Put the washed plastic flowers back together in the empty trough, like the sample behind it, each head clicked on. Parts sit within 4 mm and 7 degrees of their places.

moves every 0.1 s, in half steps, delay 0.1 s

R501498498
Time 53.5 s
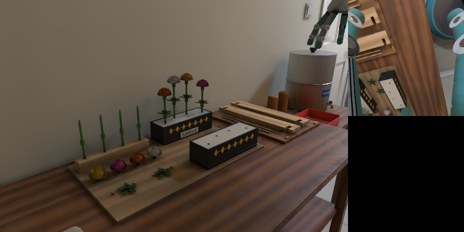C520 R629519472500600500448500415158t500410647i585472647m553573647r447573647l415472647e660389402

B501503500
B505510500
B510520500
B515530500
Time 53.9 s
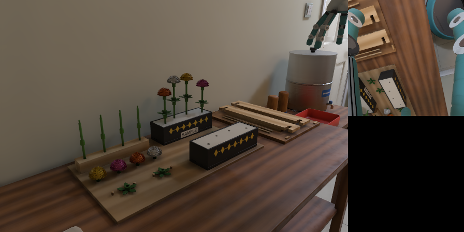C520 R627519471500600500448500415158t500410647i585472647m553573647r447573647l415472647e658389401

B519538500
B522545500
B524551500
B527555499
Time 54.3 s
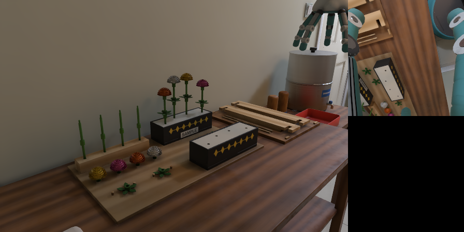C520 R609519459500600500448500415158t500410647i585472647m553573647r447573647l415472647e643389391

B528557499
B528558500
B528557500
B527554500
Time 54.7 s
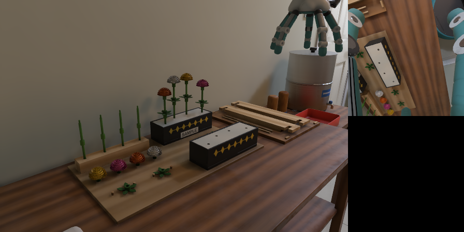C520 R585519444500600500448500415158t500410647i585472647m553573647r447573647l415472647e620389377

B524550500
B521544500
B518537500
B514529500
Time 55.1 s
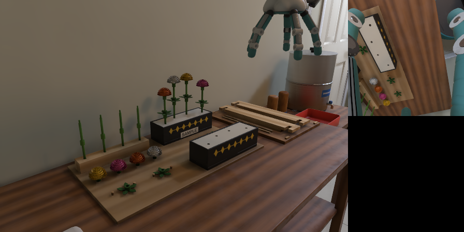C520 R565519431500600500448500415158t500410647i585472647m553573647r447573647l415472647e598389363

B509520500
B505509500
hold
hold
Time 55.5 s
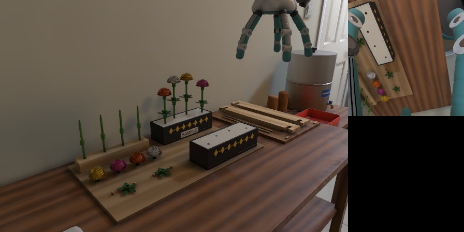C520 R558519427500600500448500415158t500410647i585472647m553573647r447573647l415472647e590389357

hold
hold
hold
hold
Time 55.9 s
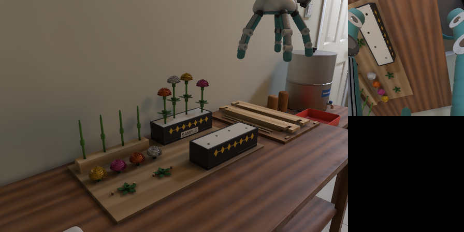C520 R559519427500600500448500415158t500410647i585472647m553573647r447573647l415472647e590389358

hold
hold
R473498511502504501500t500502500i498501500m499498500r501498500l502501500
R439496522502510504500t500505500i495502500m497496500r503496500l505502500
R416496531503514505500t500508500i492503500m495493500r505493500l508503500
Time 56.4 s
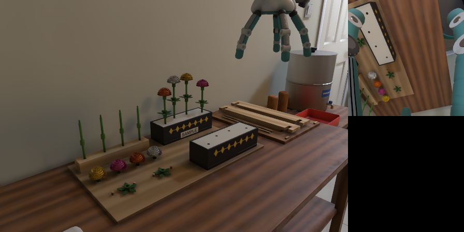C520 R556519428500600500447500415158t500411647i585472647m552572647r448572647l415472647e589389358

R406498536506516508500t500510500i491503500m494492500r506492500l509503500
R404498536505518510500t500510500i490503500m494492500r506492500l510503500
R405496538507520511500t500507500i490503500m494492500r506492500l510503500
R405494538507522511500t500505500i490503500m494492500r506492500l510503500
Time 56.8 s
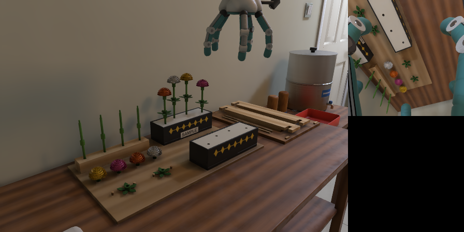C520 R535519436495600503437500423139t500423647i574476647m545563647r455563647l426476647e581394364

R405494535507524511500t500505500i490503500m494491500r506491500l510503500
R405496535508524512500t500506500i490503500m494491500r506491500l510503500
R404496536508524512500t500507500i490503500m494491500r506491500l510503500
R405496538507524511500t500508500i489503500m493491500r507491500l511503500
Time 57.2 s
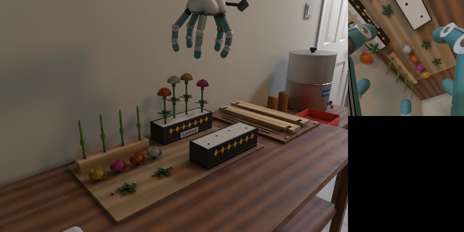C520 R513518444489599510424498435117t500430647i562480647m538552647r462552647l438480647e572400369

R406496536508522509500t500509500i489504500m493491500r507491500l511504500
R405496535508520509500t500509500i489504500m493491500r507491500l511504500
R405496535507520511500t500509500i489504500m493491500r507491500l511504500
R405496538507520511500t500508500i489504500m493491500r507491500l511504500
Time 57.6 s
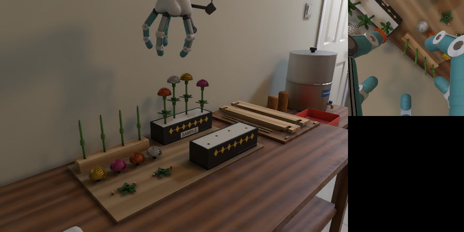C520 R491517452484597517414495449092t500441647i549484647m530542647r470542647l451484647e561410373

R408496535506518508500t500509500i489504500m493490500r507490500l511504500
R424496528505512507500t500510500i489503500m493490500r507490500l511503500
R446496520503508505500t500511500i489503500m493490500r507490500l511503500
R474496512t500511499i489503499m493490499r507490499l511503499
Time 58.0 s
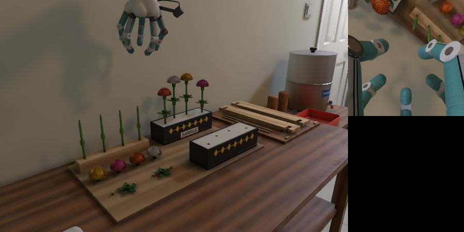C520 R470517459482596523408492461066t500452647i536489647m522530647r478530647l464489647e551423378

Rt500511499i494502499m496495499r504495499l506502499
Rt500511500i494502500m497495500r504495500l506502500
Rt500511500m498497500r502497500
Rt500503500i498501500m499498500r501498500l502501500
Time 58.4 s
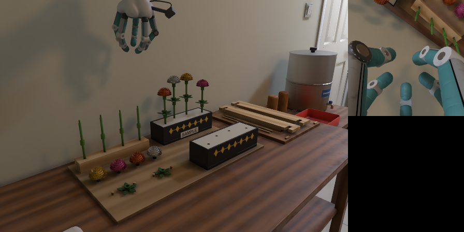C520 R467517461481595524408491462043t500466646i526491647m516522647r484522647l474491647e549426378

Rt500508497i486505494m492489494r508489494l514505494
Rt500501500i499500500m499499500r500499500l501500500
R504496498t500503501m501502501r499502501
Rt500503499i498501499m498498499r501498499l502501499
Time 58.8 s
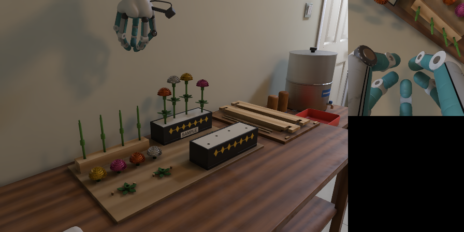C520 R467517461481595524408491462026t500474645i518494644m511515644r489515644l482494644e549426378

Rt500513494i484506491m490486491r510486491l516506491
Rt500501501i503499501m502502501r499502501l497499501
hold
R503502500
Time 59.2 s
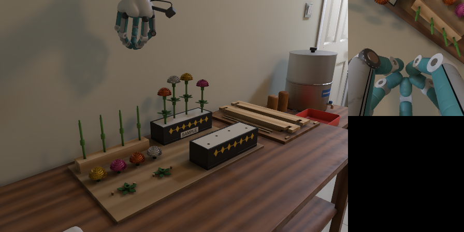C520 R467517461481595524408491462014t500481643i513496642m508511642r492511642l487496642e549426378

R503510500t500498501r497504502e499514502
R503522500t500499500e500528500
R503534497e500538500
R501542498e499544502
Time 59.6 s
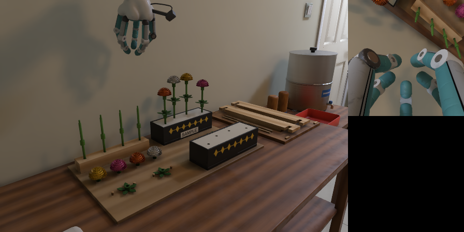C520 R467520461481595524408491462032t500476647i523492647m514519646r486519647l477492647e549428378

R501544498e497544503
R503538500e499540502
R503530500e500538500
R503532500e500540500
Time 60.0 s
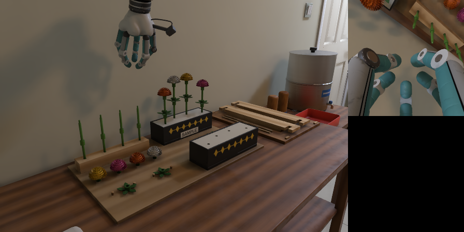C520 R467530461481595524408491462032t500476647i523492647m514519647r486519647l477492647e549437379

R504534498e500540500
R501536498e500540500
R501534498e499540502
R501536498e499540502
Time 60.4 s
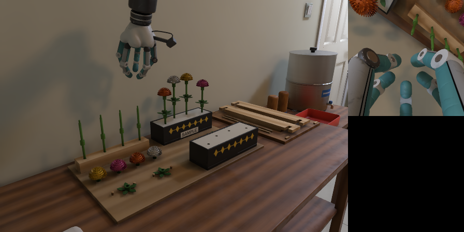C520 R467538461481595524408491462032t500476647i523492647m514519647r486519647l477492647e549445379

R503534500e500538500
R503530500e500538500
R503532500e500540500
R501534498e500540500
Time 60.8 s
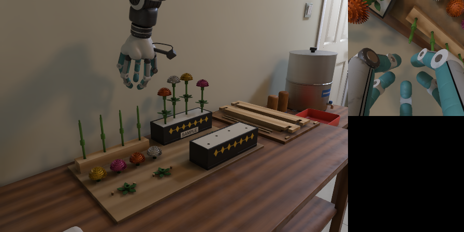C520 R467546461481595524408491462032t500476647i523492647m514519647r486519647l477492647e549453379

R501534498e500540500
R503534500e500540500
R503530500e500538500
R503520500e501534498
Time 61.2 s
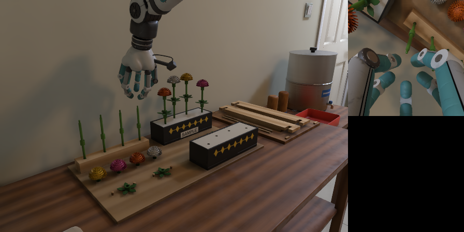C520 R467554461481595524408491462032t500476647i523492647m514519647r486519647l477492647e549462379

R501508498e501522498
hold
hold
hold
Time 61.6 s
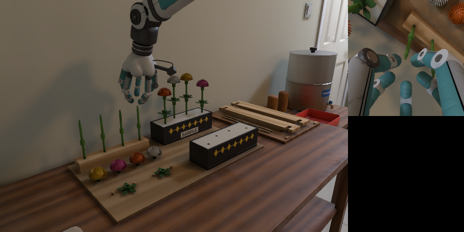C520 R467556461481595524408491462032t500476647i523492647m514519647r486519647l477492647e549466378

R503500500
R503500500
R503518505502500501500
R501540511
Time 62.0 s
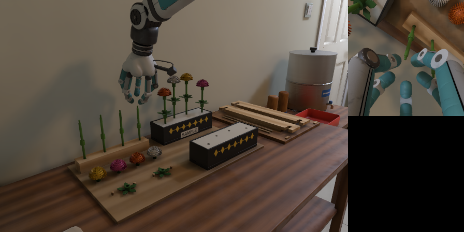C520 R467557461480595524408491462032t500476647i523492647m514519647r486519647l477492647e549466378

R502554510
R502556504
R502556501
R501556498
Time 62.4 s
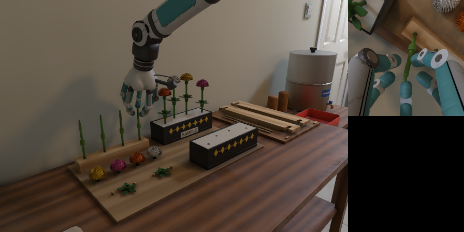C520 R467569463480595524408491462032t500476647i523492647m514519647r486519647l477492647e548471381

R503550500
R503542500
R501530498
R501518498
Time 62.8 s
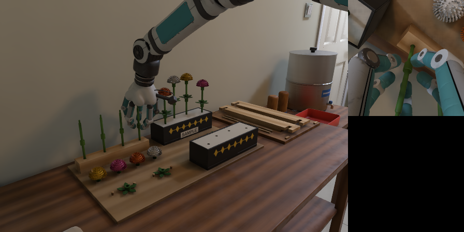C520 R467580463480595524408491462032t500476647i523492647m514519647r486519647l477492647e546477383

R503508497
hold
R503498500
hold
Rt500502500i498501500m499499500r501499500l502501500
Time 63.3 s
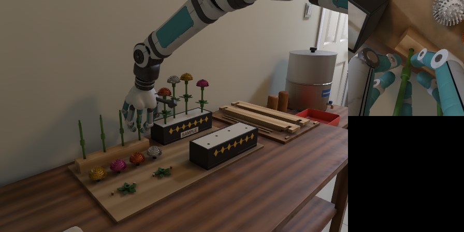C520 R467582463480595524408491462032t500476647i523492647m514519647r486519647l477492647e545478383

R501498498t500505500i495502500m497496500r503496500l505502500
Rt500505500i495502500l505502500
Rt500505500i495502500m497496500r503495500l506502500
Rt500505500i494502500m497496500r503495500l506502500
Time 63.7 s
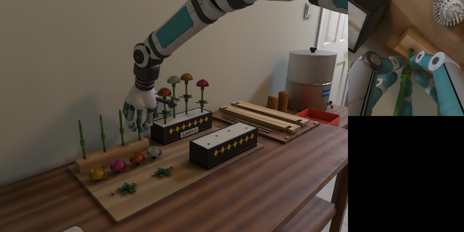C520 R467582463480595524408491462024t500480647i519494647m512516647r488516647l481494647e545479383

Rt500505500i494502500m497496500r503495500l506502500
Rt500506500i494502500m497496500r504495500l506502500
Rt500506500i494502500m497496500r504495500l506502500
Ri498500499m496496500r501499499l502501499
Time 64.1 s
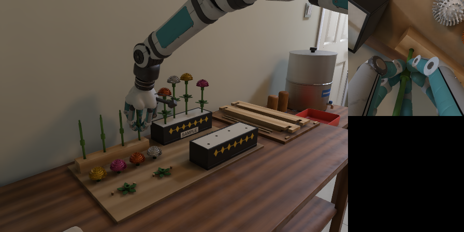C520 R467582463480595524408491462012t500486647i514496648m509512647r492511648l487496648e545479383

Rt500502499i496501498m499498499r502497498l504501498
Rt500507495i488503493m494492494r507490493l512503493
Rt500513492i481506488m490486488r512483488l520506488
R503494500t500517489i475508483m486481484r515479483l525508483
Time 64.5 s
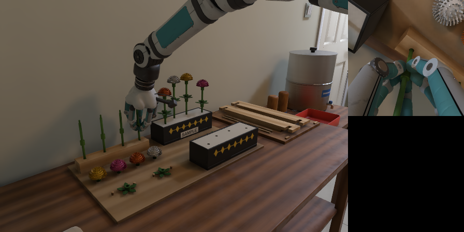C520 R467582463480595524408491462009t500488647i513496647m508510647r492511647l488496647e545479383

R503474500m487482485
R501450498i476507484
R506436500
R515436497
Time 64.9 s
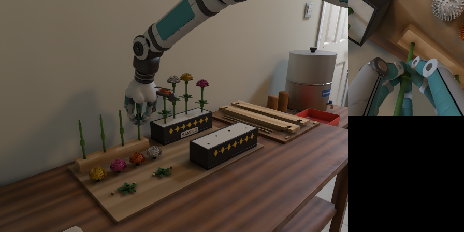C520 R467575463480595524408491462008t500489646i512497647m507510646r493510647l489497647e546476382

R546444492
R578452485498500499500
R599462485497502497500
R607472486
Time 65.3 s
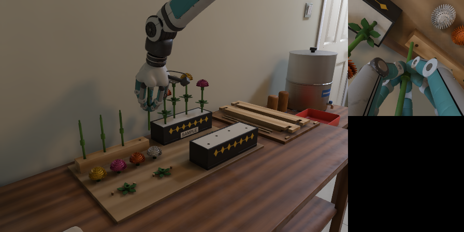C520 R479564461481595524408491462008t500489646i512497647m507510646r493510647l489497647e553462379

R610478488497500497500
R613482491495500496500
R613486494
R612488495497500497500
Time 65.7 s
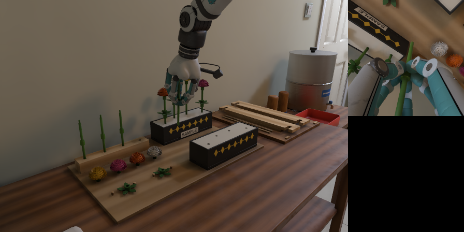C520 R504559459482596522408491463008t500489646i512497647m507510646r493510647l489497647e566448375

R611490499497500497500
R611494502497500495500
R613496506
R613496509497500497500
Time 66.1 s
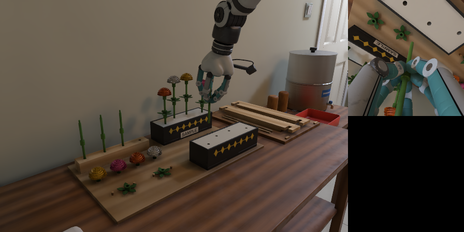C520 R529558460484597520407493463008t500489646i512497647m507510646r493510647l489497647e577441373

R610500512
R606504517497502497500
R586514516
R561520515500500497500
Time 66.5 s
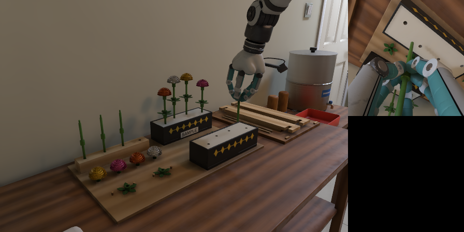C520 R553559463485597518407493464008t500489646i512497647m507510646r493510647l489497647e587438373

R532514509
R510504501m488481485r514481485l523507484
hold
hold
